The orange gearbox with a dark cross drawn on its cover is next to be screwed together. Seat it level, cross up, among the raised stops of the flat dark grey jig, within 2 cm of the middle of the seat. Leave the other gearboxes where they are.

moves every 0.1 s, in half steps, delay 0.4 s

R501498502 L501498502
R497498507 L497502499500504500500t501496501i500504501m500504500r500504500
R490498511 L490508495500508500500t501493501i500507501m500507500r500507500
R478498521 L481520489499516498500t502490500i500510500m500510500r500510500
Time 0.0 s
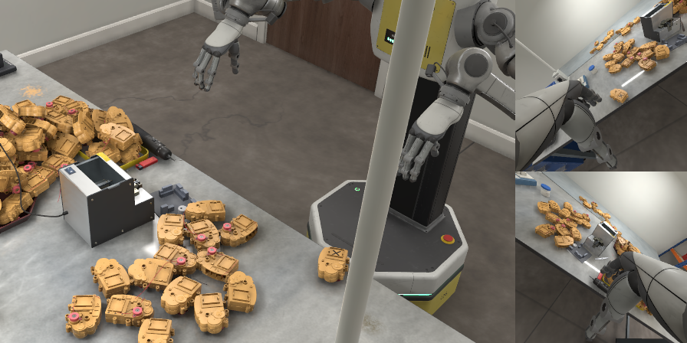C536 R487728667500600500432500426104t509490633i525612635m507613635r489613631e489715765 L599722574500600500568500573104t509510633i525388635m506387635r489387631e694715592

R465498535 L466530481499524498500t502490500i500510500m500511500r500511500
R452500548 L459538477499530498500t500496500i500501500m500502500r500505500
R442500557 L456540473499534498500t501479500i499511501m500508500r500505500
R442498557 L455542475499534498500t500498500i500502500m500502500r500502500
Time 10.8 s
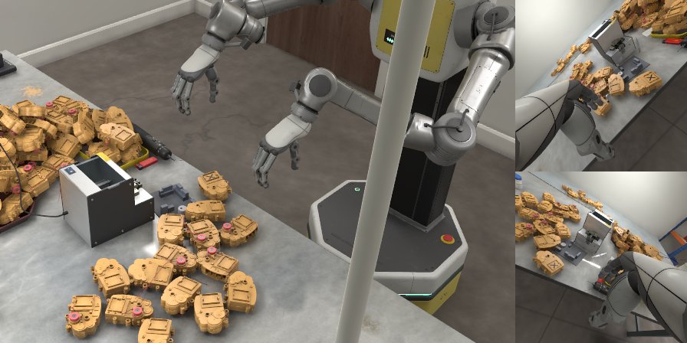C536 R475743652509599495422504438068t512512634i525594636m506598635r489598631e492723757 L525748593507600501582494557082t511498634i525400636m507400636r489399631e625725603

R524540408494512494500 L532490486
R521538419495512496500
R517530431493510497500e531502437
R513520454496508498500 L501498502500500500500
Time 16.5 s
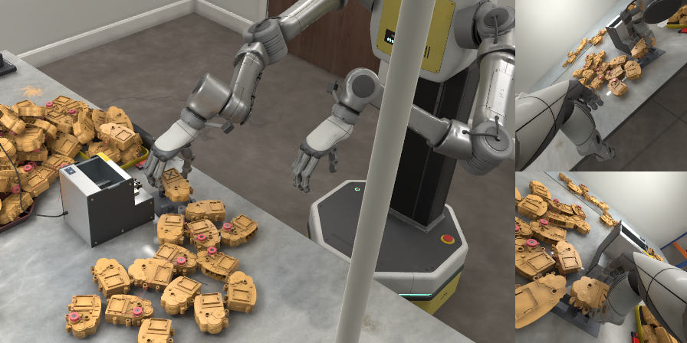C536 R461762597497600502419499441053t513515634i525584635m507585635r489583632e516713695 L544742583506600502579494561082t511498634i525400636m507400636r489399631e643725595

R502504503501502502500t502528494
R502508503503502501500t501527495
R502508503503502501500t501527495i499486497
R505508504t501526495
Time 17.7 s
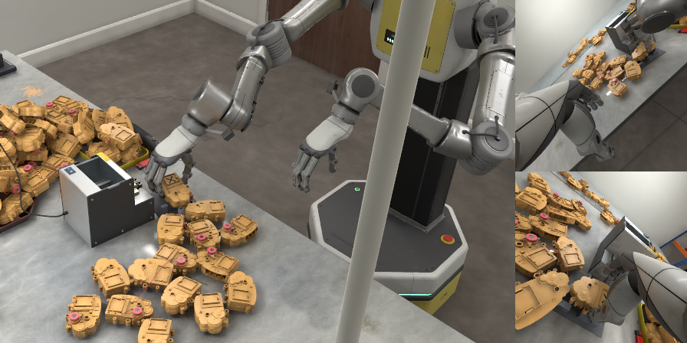C536 R461766597497600504418500442053t513515634i525584635m506585636r489583632e519714692 L544742583506600502579494561082t511498634i525400636m507400636r489399631e643725595

R496508512482500488500t501527495i499486498
R498506511486500490500t501526495
R500504507490500492500t501526495
R502506503t501526496
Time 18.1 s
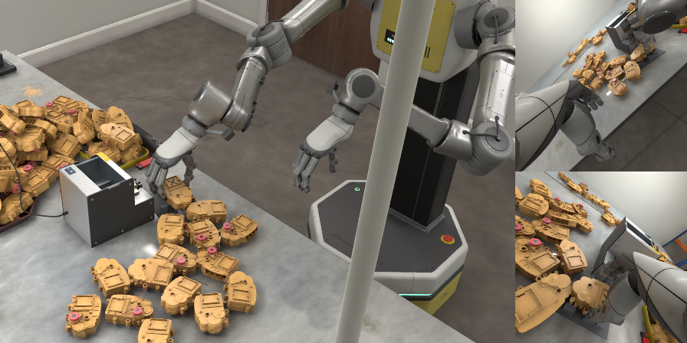C536 R462766595501600499418500442053t513515634i525584636m507585636r489583631e518715694 L544742583506600502579494561082t511498634i525400636m507400636r489399631e643725595

R502506503497500499500t501525496i498487498
Rt501525496
Rt501525495r500497500
Rt501525495
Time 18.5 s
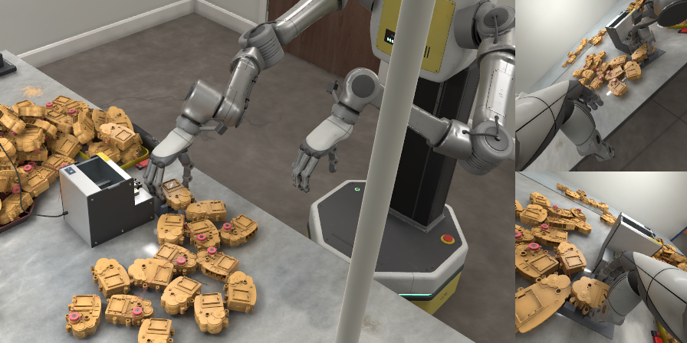C536 R462769596509599488418500442053t513515634i525584636m507585636r489583631e514720700 L544742583506600502579494561082t511498634i525400636m507400636r489399631e643725595

Rt501525496m500492498
Rt500512499i500494499m500496499r500498500
R502496503t500499500i501500500m500499500r500500499
Ri500501500m500501500r500501500
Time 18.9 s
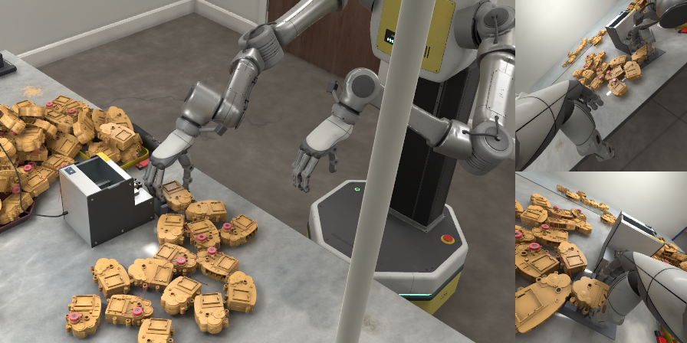C536 R462770596509599487418500442053t513515634i525584636m507585636r489583631e514720700 L544742583506600502579494561082t511498634i525400636m507400636r489399631e643725595

R502496503
Rt500501500i499501500m500501500r500502500
Rt500499500i500502500m500502500r500502500
Rt499496500i500506500m500506500r500506500
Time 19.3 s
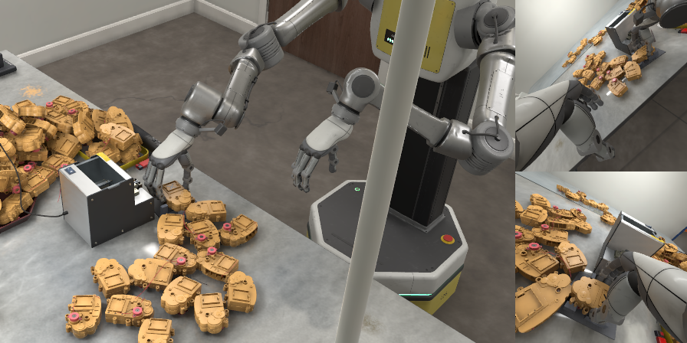C536 R462770596509599487418500442055t513514634i525584635m507585636r489583632e514720700 L544742583506600502579494561082t511498634i525400636m507400636r489399631e643725595

Rt500499500i500502500m500502500r500503500
R502490503t500498500i500503500m500503500r500505500
R502480503t499497500i500504500m500504500r500506500
R503462505m500504500
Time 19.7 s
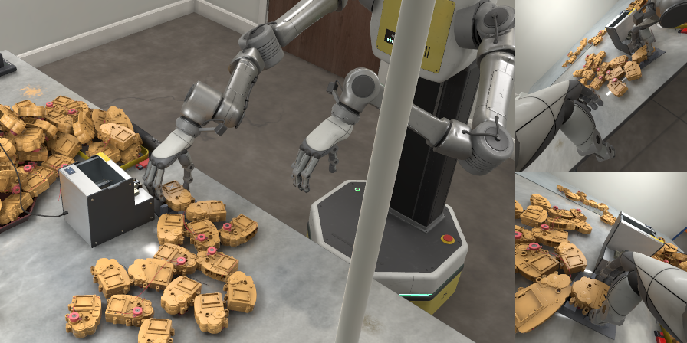C536 R462769596509599487418500442058t512513634i525586636m507587636r489585631e514720700 L544742583506600502579494561082t511498634i525400636m507400636r489399631e643725595

R504446507t500499500i500501500m499500500r500501500e487474502
R515438519t500498500i500503500m500502500r500502500
R532436534t499495500i500506500m500505500r500506500
R547440553t499492500i500509500m500509500r500509500
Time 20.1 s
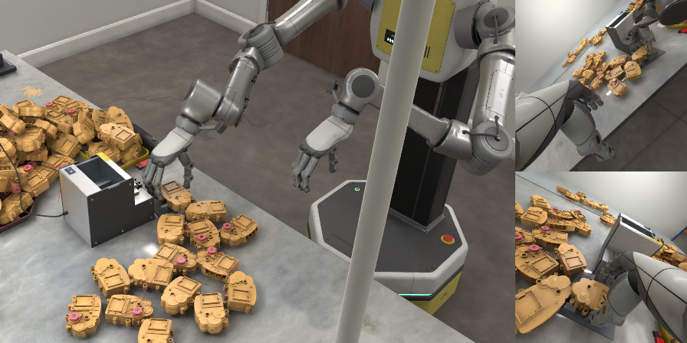C536 R462768596509599487418500442065t512510634i525591636m507592636r489592632e513720701 L544742583506600502579494561082t511498634i525400636m507400636r489399631e643725595

R559446564
R559452564
R552460557e478504543
R540468543
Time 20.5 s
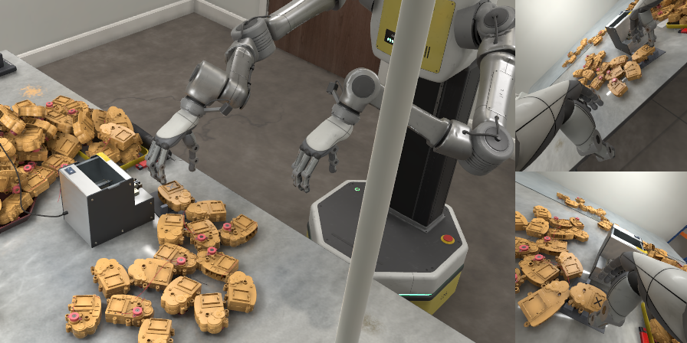C536 R465755600508599486418499443073t511507634i525596636m507596636r489596632e507718707 L544742583506600502579494561082t511498634i525400636m507400636r489399631e643725595

R527480530
R515490516
hold
hold
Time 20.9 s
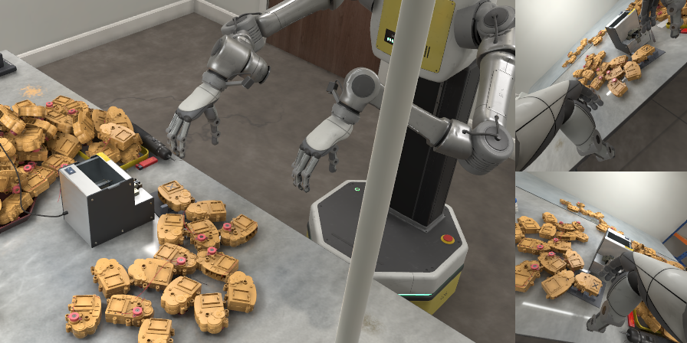C536 R477745613508599486418498443086t510500634i525602636m506602636r489603632e501721721 L544742583506600502579494561082t511498634i525400636m507400636r489399631e643725595

hold
R501496502
hold
R500496500
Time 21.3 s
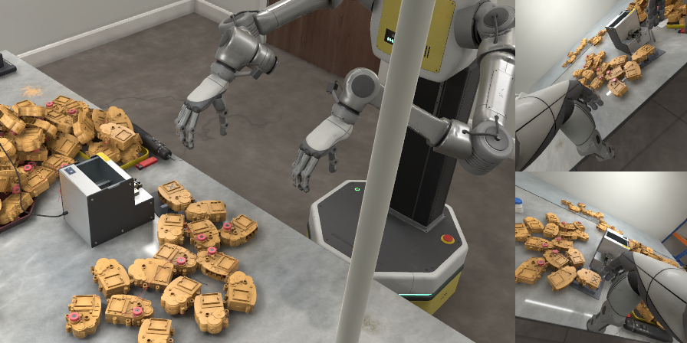C536 R481742617509599487418499442086t510500634i525602636m506602636r489603632e499721724 L544742583506600502579494561082t511498634i525400636m507400636r489399631e643725595

hold
R502496499
hold
hold
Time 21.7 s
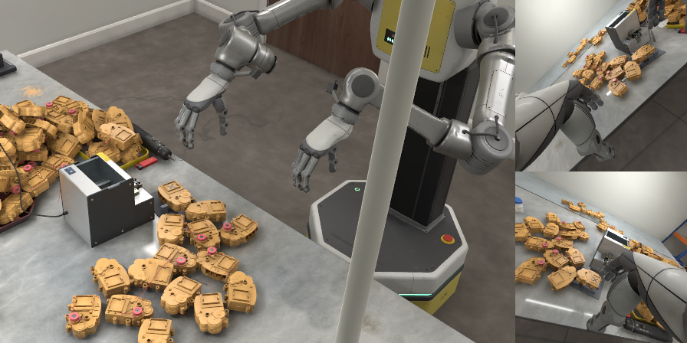C536 R481742617509599487418500442086t510500634i525602636m506602636r489603632e499721723 L544742583506600502579494561082t511498634i525400636m507400636r489399631e643725595

hold
hold
hold
hold
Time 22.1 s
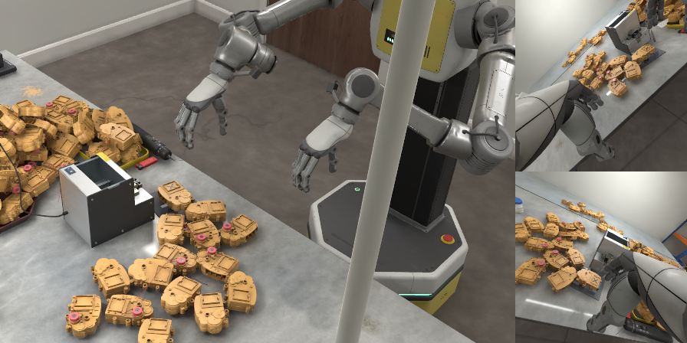C536 R480742616509599487418500442086t510500634i525602636m506602636r489603632e499721723 L544742583506600502579494561082t511498634i525400636m507400636r489399631e643725595

hold
hold
hold
hold
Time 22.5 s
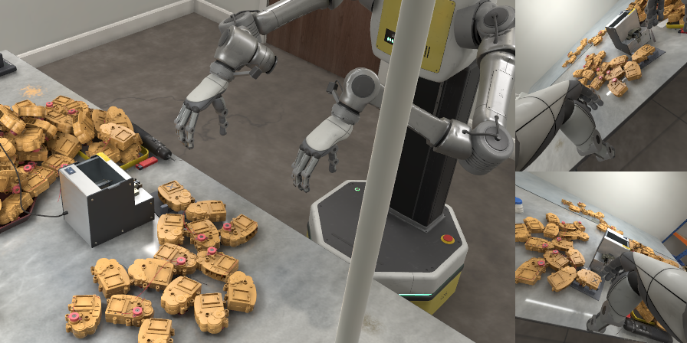C536 R480742616509599487418500442086t510500634i525602636m506602636r489603632e499721723 L544742583506600502579494561082t511498634i525400636m507400636r489399631e643725595

hold
hold
hold
hold
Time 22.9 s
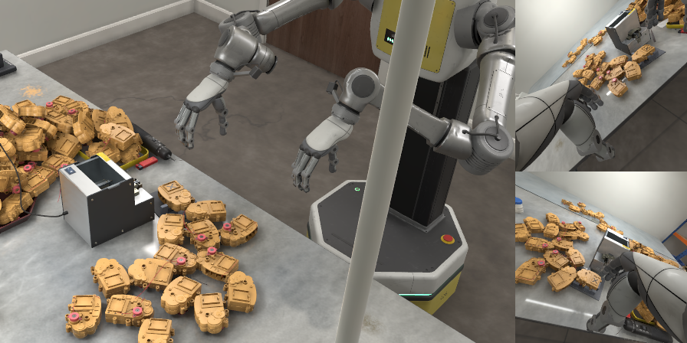C536 R480742616509599487418500442086t510500634i525602636m506602636r489603632e499721723 L544742583506600502579494561082t511498634i525400636m507400636r489399631e643725595

done
